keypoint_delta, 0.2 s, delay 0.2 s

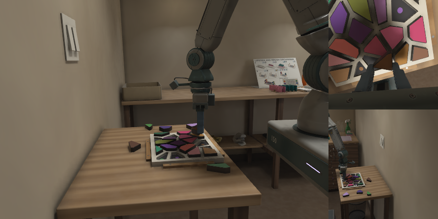R 113 226 790, 0 100 -1, 16 1 99, 36. Base. Camera 288, -1 20 98, 100 3 0

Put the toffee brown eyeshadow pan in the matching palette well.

R522513438524500509476499494 B500500500
